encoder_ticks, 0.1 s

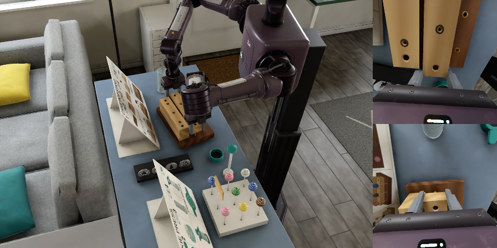R joints 92 45 -120 109 -63 -8 41, 414 -200 87, 0 0 -100, -93 -36 0, 50. L joints 90 17 -118 115 -64 -12 116, 322 43 88, 0 1 -100, -94 -35 0, 50. Torso joints 867. Base. Camera 495 1140 1257, -8 -69 -71, -100 10 2
3092,2559,688,3285,1336,1958,2510,50,3069,2241,704,3357,1315,1910,3369,50,867,0,0,2048

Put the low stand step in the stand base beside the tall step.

3089,2558,687,3282,1337,1957,2508,39,3067,2243,703,3358,1318,1906,3368,39,867,0,0,2048
